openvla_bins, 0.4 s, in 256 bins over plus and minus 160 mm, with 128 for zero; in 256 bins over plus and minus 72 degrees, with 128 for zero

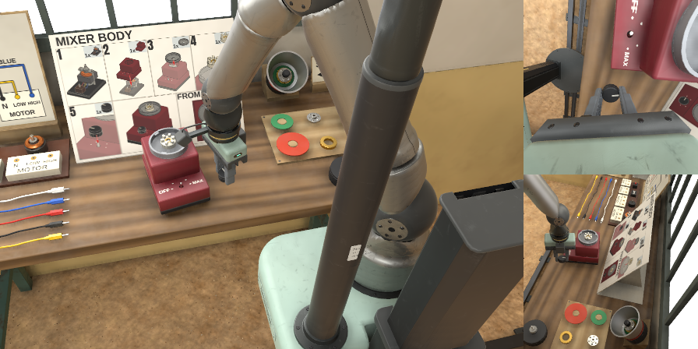R -81 -3 1080, -3 67 74, -54 -64 55, 30. Camera 884, 3 -67 -74

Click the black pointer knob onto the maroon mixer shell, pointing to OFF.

106 124 118 130 89 86 2
